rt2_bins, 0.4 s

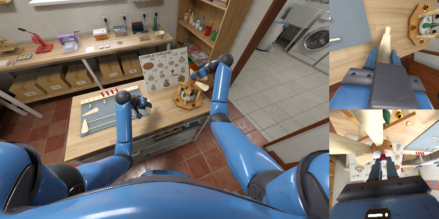R 733 -174 1017, 41 54 -73, -79 61 1, 18. L 539 130 912, 41 -36 -84, 5 -91 41, 39. Base. Camera 103 2 1498, 58 2 -82, 3 -100 0

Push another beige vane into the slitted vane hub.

0 128 128 127 128 128 128 255 148 54 147 114 125 115 254 128 128 128
